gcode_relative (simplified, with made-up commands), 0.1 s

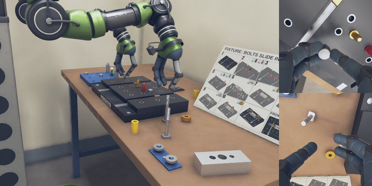R 381 -299 173, 0 0 -100, -17 99 0, 26, tips 0 -22 146, 12 21 146, -12 21 146. L 399 64 117, 0 1 -100, 59 -81 -1, 10, tips 0 15 145, 12 -13 146, -12 -13 146. Base. Camera -80 -953 413, 46 83 -33, 88 -47 5

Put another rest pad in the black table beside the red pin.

T1 G91 G1 X0.0 Y0.0 Z0.0 A0.0 B0.0 C0.0 S26.7
T2 G91 G1 X6.0 Y-21.0 Z1.3 A-0.1 B0.2 C0.7 S0.0
